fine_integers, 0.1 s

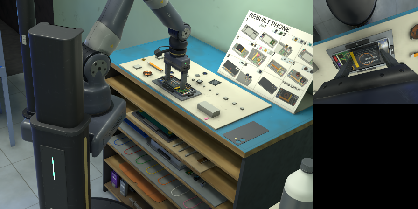R 384 -228 34, 0 0 -100, 58 82 0, 86. Base. Camera -1205 -588 879, 83 23 -51, 29 -95 6
38366,-22812,3381,-9534,-29906,-16,8644,0,0,0

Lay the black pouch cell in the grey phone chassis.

38413,-22826,3439,-9424,-29937,-14,7614,-2,-4,2
